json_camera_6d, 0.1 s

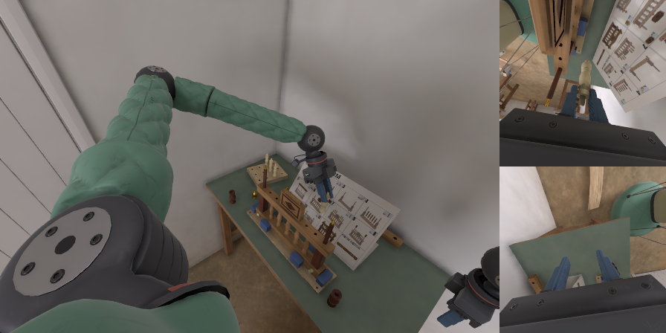R 487 355 502, 1 79 61, -82 36 -45, 50. L 264 104 706, 32 93 19, 80 -38 47, 21. Base. Camera 832, -1 -79 -62
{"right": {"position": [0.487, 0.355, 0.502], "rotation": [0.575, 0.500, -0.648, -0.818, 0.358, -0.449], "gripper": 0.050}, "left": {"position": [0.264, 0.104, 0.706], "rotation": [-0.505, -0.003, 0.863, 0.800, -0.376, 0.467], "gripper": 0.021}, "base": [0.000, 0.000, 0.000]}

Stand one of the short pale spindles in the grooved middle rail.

{"right": {"position": [0.486, 0.352, 0.501], "rotation": [0.575, 0.500, -0.648, -0.818, 0.360, -0.448], "gripper": 0.050}, "left": {"position": [0.241, 0.129, 0.666], "rotation": [-0.487, -0.010, 0.873, 0.816, -0.363, 0.451], "gripper": 0.000}, "base": [0.000, 0.000, 0.000]}
